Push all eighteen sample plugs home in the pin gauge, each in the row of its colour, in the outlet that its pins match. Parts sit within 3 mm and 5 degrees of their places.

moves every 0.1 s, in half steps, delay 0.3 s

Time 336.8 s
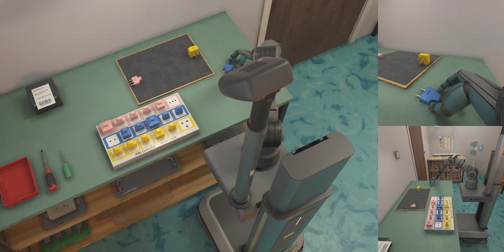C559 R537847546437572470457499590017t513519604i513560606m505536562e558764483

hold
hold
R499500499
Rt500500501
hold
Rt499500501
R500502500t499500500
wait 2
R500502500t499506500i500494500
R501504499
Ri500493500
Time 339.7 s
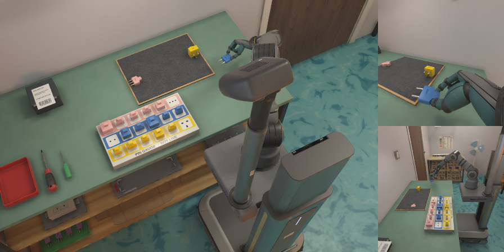C559 R529826542444576466450502587004t512527604i517551606m505537554e550748472

R334478397528444453500
R334476394535442455500
R335474393543440458500
R335474393548438464500
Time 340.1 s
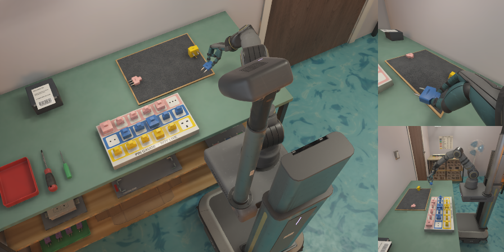C559 R508823529470587461433510574005t514527605i513551605m505538553e542741463

R337476391552436471500t504529486i506471485
R337478391555436477500t502522491i504477490m500500499e458492433
R338480387556436484500t501515495i502484494e456498434
R343482383559438490500i503484494
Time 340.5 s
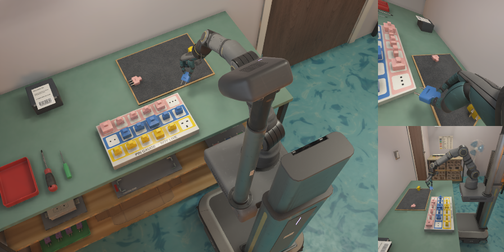C559 R480819511506598480414515549005t515527604i513551606m505538553e533735446

R349486378557438497500
R353488374557440503500t500518494i503482493
R361492370553440508500m500500501
R366494365549442512500
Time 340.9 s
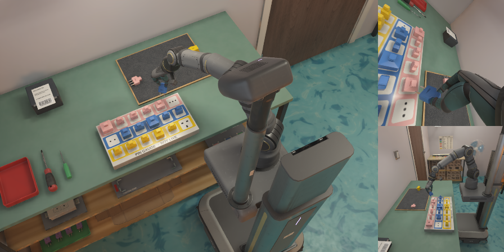C559 R454816494517597516403513520006t515526605i513551606m505538552e526735436

R375496359547442516500t501521492i504479491
R384498354543444521500t502524490i505476489
R398506355540446523500t502527488i506473487
R413514365534452523500t502530486i506471485
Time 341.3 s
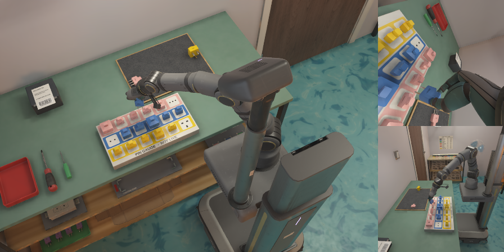C559 R434815477505590544401509494005t515526605i513551606m505538552e521737429

R437534395526462520500t503532484i507468482
R460550429518474514500
R481554464t502529486i506470484
R492546485504494504500t501528487i506472485
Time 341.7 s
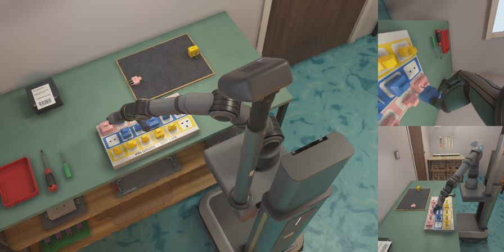C559 R413815452477575562407502464005t515527605i513551606m505538553e514743414

R499528499t500520492i504478491m500501499
Rt499515495i503483494
hold
hold
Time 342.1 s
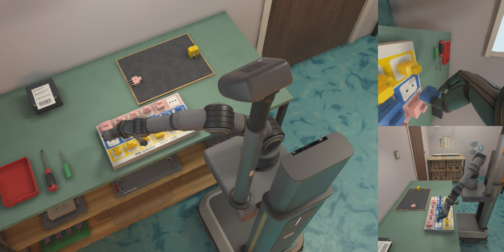C559 R409823445469570564410500456005t515527604i513551606m505538553e511747410

Rm500499501
hold
hold
hold
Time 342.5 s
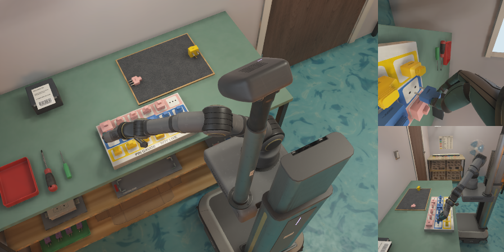C559 R409824445468570564410500456006t514526605i513551606m505539552e510748409

hold
R503498503t501516495m499496501
hold
hold
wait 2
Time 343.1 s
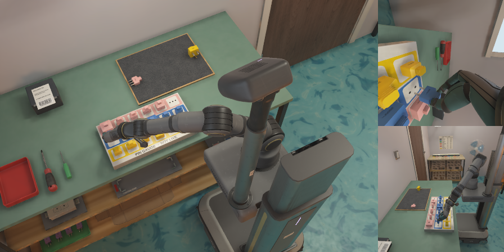C559 R409824445468570564410500456005t514526605i513551606m505535553e510747409

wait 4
R500502503
R500506503501498501500
R500510503
R500512503503496500500
R500512503
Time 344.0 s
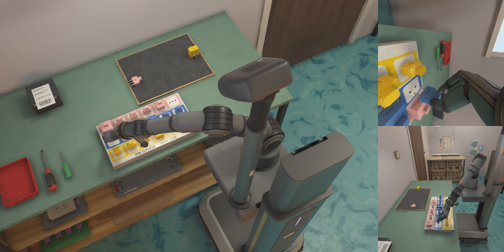C559 R409825445468569564410500456004t514526605i513551606m505534554e510748410

R500512503
R501510501
R501510501
R501510501
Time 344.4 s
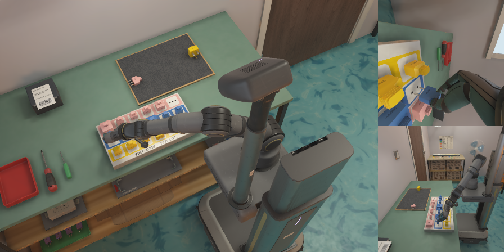C559 R409827446467569565411500454004t514526605i513551606m505534554e509748409

R501510501
R501510501
R501508501
R501506501
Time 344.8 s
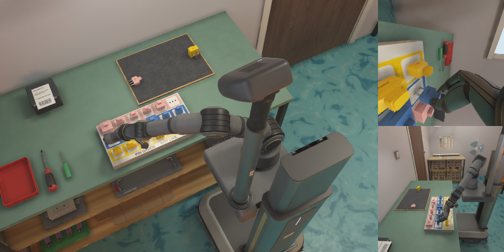C559 R409828446467569565411500454004t514526605i513551606m505534554e508749409

hold
hold
hold
R503508503
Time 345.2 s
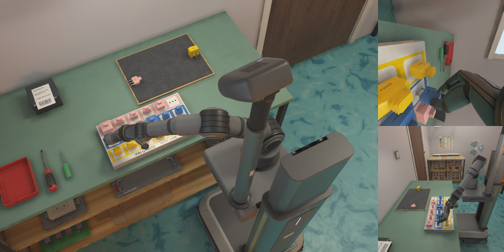C559 R409830446467568565411500454004t513526605i513551606m505534554e508750409

R503516503
R504522504
R504526504
R504526504
R506528503
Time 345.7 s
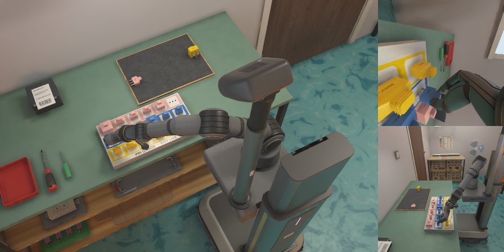C559 R409831446467568565411500454004t513526605i513551606m505534554e508750409

R506528503
R504526504
R504514504
R503508503
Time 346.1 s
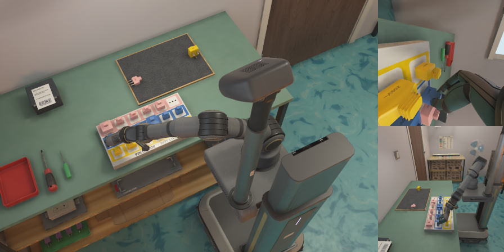C559 R409833446466568565411499454003t512527605i513552606m505534554e506752408

R503500503
R503496503
R503494503
R503494503
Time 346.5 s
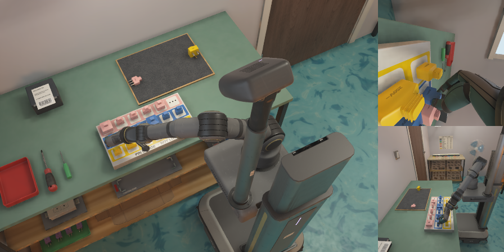C559 R409833446466568565411499454003t512527605i513552606m505534554e506752408

R503494503500500500500
hold
hold
R501498501t501512497i502486496
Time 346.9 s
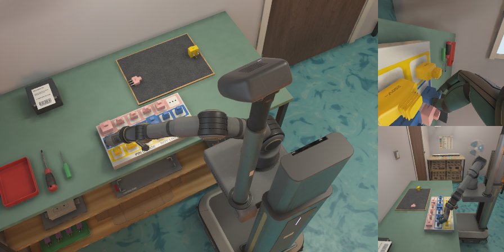C559 R409833446467569565411500454003t513527605i513552606m505534554e507752408

Rt500504499i501495499
Rt500499500i500501500
R501496501t500499500
R501486501t500498500i500502500
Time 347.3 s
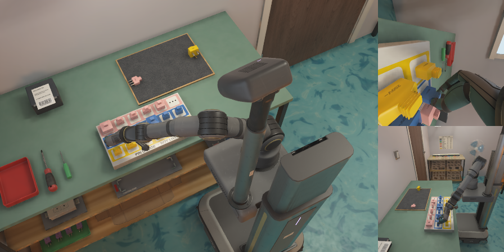C559 R409832446467568565411500454005t514526605i513553607m505534554e507752408

R503476506499502501500t500498500
R506464519493510498500t500495499i500506499m500500501
R512458540483524496500t499494500m500501505
R522462575468542494500m501502506
R532472606456558494500t499498500m501502506
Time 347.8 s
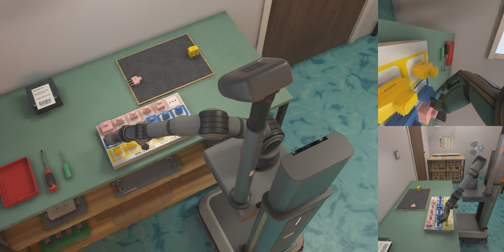C559 R409830446467569565411500455009t514523605i513556606m505534554e508750409

R540484631444570494500
R543490642437576495500m500501503
R547494647429576499500i500499500
R548496648426574505500e505506606
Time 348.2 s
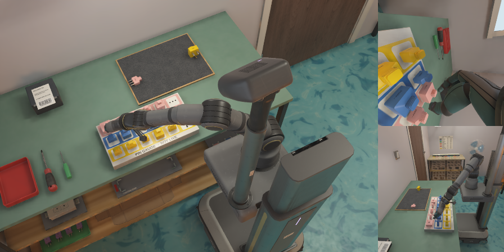C559 R413825457483580558403497476016t513519605i513560605m505535560e509747415

R551496648426570513500
R551496648425568519500
R552498647425566527500
R554500646426564535500
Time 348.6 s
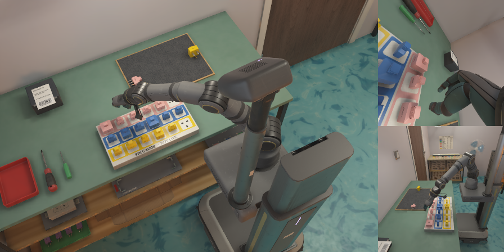C559 R422825482502598521403496525016t513519605i513560605m505536562e510747435

R557502646429560543500
R558502642432558550500
R560504640438558556500
R557506634445556561500
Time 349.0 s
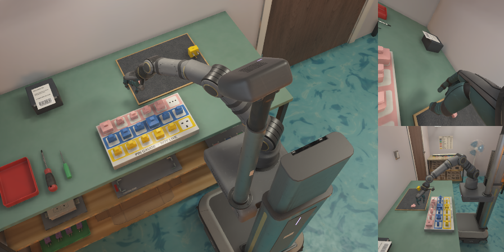C559 R429825504486597482419499559016t513519605i513559605m505536562e515750453

R551518616453550559500
R542526594465540551500
R530530562478528536500e544546555
R517528536489516521500e524534532
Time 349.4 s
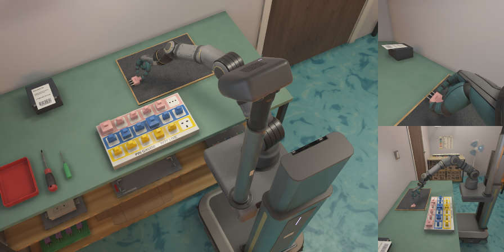C559 R436826522453581464438500579016t513519605i513559605m505536562e523755467

R508520515
hold
hold
hold
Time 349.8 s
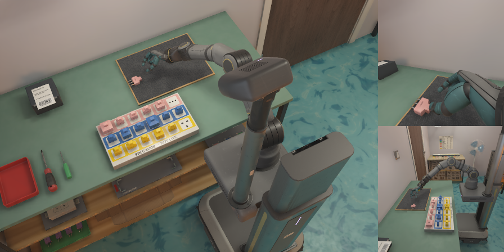C559 R440830533433564463452500587016t513519605i513559605m505536562e532763478

hold
hold
hold
R499500499
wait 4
